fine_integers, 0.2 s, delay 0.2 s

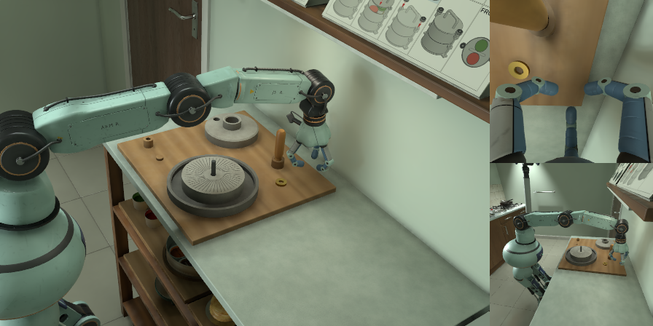R 698 -186 914, 10 -1 -99, 88 -46 10, 43, tips 0 -30 133, 26 14 132, -26 15 133. Base. Camera -261 -1056 1803, 52 63 -57, 80 -60 6
69818,-18609,91403,26288,16016,1284,4303,0,-2960,13256,2583,1422,13209,-2559,1461,13274,0,0,0

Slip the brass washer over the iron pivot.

64227,-19739,91894,22400,21517,594,4291,0,-2988,13244,2642,1486,13211,-2553,1448,13281,-2,-2,1
